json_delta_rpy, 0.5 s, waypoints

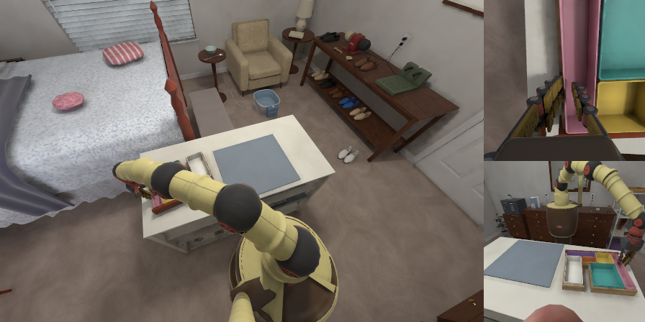R 608 497 66, 0 0 -100, 6 -100 0, 25. Camera 42 167 1022, 50 -22 -84, -39 -92 0

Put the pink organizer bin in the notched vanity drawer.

{"arm": {"position": {"x": -7.7, "y": -6.5, "z": 77.0}, "rotation": {"roll": -0.2, "pitch": 0.2, "yaw": 0.0}, "grip": 0.50}}
